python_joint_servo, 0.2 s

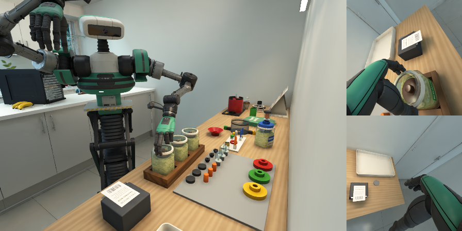R joints 113 35 -75 94 -102 97 -123, 499 -95 547, 0 0 -100, 100 0 0, 96, tips 15 -12 123, 21 106 124, 4 106 125, -13 107 122, -28 104 102. L joints 36 68 -54 113 59 -45 11, 454 226 144, 2 0 -100, -84 54 -2, 87, tips 15 5 124, 24 -97 125, 6 -97 125, -10 -43 56, -22 -42 51. Torso joints 369. Base. Camera 1147 64 491, -92 28 -27, 29 96 -1
right.servo_j([1.970, 0.618, -1.309, 1.645, -1.782, 1.686, -2.154])
right.gripper.move(0.096)
right.move_thumb(0.015, -0.012, 0.123)
right.move_index(0.021, 0.106, 0.124)
right.move_middle(0.004, 0.106, 0.125)
right.move_ring(-0.013, 0.107, 0.122)
right.move_little(-0.028, 0.104, 0.102)
left.servo_j([0.624, 1.188, -0.937, 1.973, 1.031, -0.777, 0.184])
left.gripper.move(0.087)
left.move_thumb(0.015, 0.005, 0.124)
left.move_index(0.024, -0.097, 0.125)
left.move_middle(0.006, -0.097, 0.125)
left.move_ring(-0.010, -0.043, 0.056)
left.move_little(-0.022, -0.042, 0.051)
torso.move(0.369)
base.move(0.000, 0.000, 0.000)

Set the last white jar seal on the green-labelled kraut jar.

left.servo_j([0.622, 1.195, -0.937, 1.978, 1.032, -0.777, 0.186])
left.gripper.move(0.089)
left.move_thumb(0.015, 0.006, 0.124)
left.move_index(0.024, -0.099, 0.125)
left.move_middle(0.006, -0.099, 0.125)
left.move_ring(-0.010, -0.041, 0.056)
